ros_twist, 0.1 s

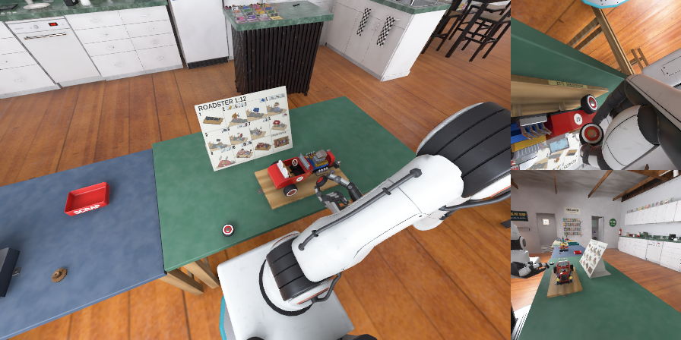R 283 -276 120, 96 27 11, -13 73 -67, 25, tips 21 34 176, 21 97 178, 9 64 89, -14 61 79, -31 60 72. Base. Camera 8 125 733, 56 -24 -79, -39 -92 0

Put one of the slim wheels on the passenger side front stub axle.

twist: {linear: {x: -0.001, y: -0.130, z: -0.087}, angular: {x: 0.97, y: 0.85, z: -0.46}}
gripper: {position: 0.010}
thumb: {thumb_x: 0.000, thumb_y: 0.000, thumb_z: 0.000}
index: {index_x: 0.000, index_y: 0.000, index_z: 0.000}
middle: {middle_x: 0.000, middle_y: 0.000, middle_z: 0.000}
ring: {ring_x: 0.000, ring_y: 0.000, ring_z: 0.000}
little: {little_x: 0.000, little_y: 0.000, little_z: 0.000}
cmd_vel: {linear: {x: 0.000, y: 0.000}, angular: {z: 0.00}}
